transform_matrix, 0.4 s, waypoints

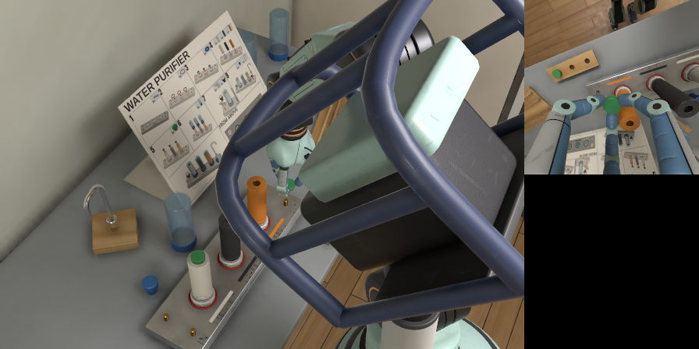R 316 -218 200, 0 -1 -100, 75 66 -1, 23, tips 0 -19 146, 17 10 146, -17 11 146. Base. Camera -69 547 1189, 34 -57 -75, -86 -50 0
matrix: -0.658 0.753 -0.002 0.316 0.753 0.658 -0.009 -0.218 -0.006 -0.007 -1.000 0.200; gripper: 0.023; thumb: 0.000 -0.019 0.146; index: 0.017 0.010 0.146; middle: -0.017 0.011 0.146
base: 0.000 0.000 0.000

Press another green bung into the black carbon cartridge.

matrix: -0.847 0.532 -0.004 0.378 0.532 0.847 0.004 -0.108 0.005 0.001 -1.000 0.237; gripper: 0.008; thumb: 0.000 -0.013 0.144; index: 0.008 0.005 0.142; middle: -0.007 0.006 0.141
